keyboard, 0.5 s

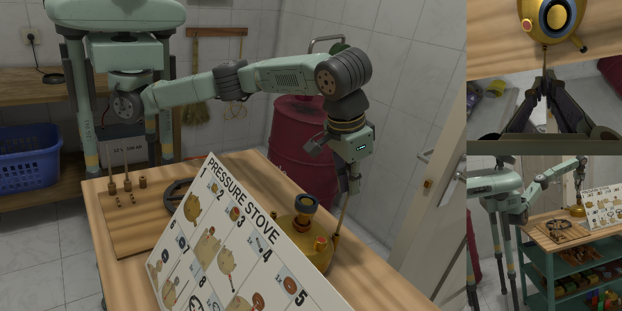R 270 362 556, 33 94 9, -26 0 96, 6. Base. Camera 563, 4 49 87, 100 -7 0

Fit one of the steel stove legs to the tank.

> f12 s1 x6
